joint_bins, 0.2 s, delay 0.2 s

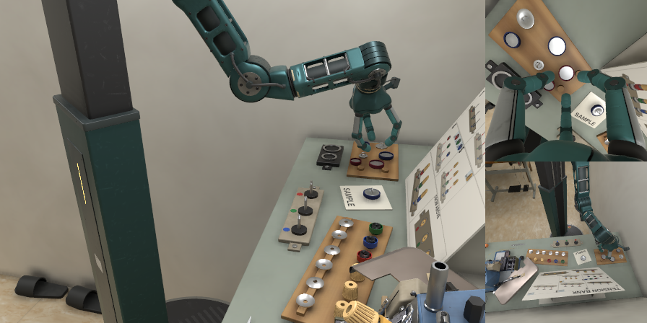R joints 40 23 83 44 -98 85, 492 -228 80, 21 -7 -97, -50 -87 -4, 44, tips 0 -30 153, 26 15 152, -26 15 152. Torso joints 733. Base. Camera -363 -938 534, 49 76 -42, 83 -56 -4

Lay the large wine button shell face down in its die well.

126 144 95 122 126 122 76 128 128 128 128 128 128 128 128 128 128 128 128 128
